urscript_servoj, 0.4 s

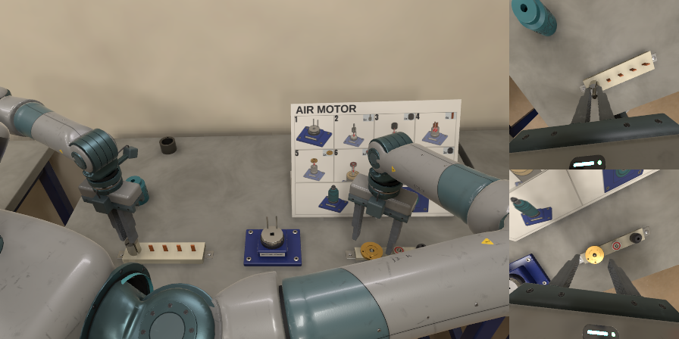R joints 107 66 -120 107 -87 74 -125, 543 -438 910, 0 0 -100, -27 -96 0, 70. L joints 86 34 -92 140 -95 90 -74, 383 119 928, 0 0 -100, 0 -100 0, 15. Torso joints 700. Base. Camera -98 -412 1654, 71 28 -65, 32 -94 -6
servoj([1.8752, 1.1465, -2.0963, 1.8739, -1.5241, 1.2994, -2.1782]) # right
rq_move(116) # right
servoj([1.5084, 0.5922, -1.5997, 2.4460, -1.6530, 1.5726, -1.2836]) # left
rq_move(225) # left
set_torso([0.700])
set_base([0.000, 0.000, 0.0000])

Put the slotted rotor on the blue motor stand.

servoj([1.5183, 0.5917, -1.5921, 2.4508, -1.6429, 1.5763, -1.2793]) # left
rq_move(255) # left
set_base([0.000, 0.000, -0.0002])
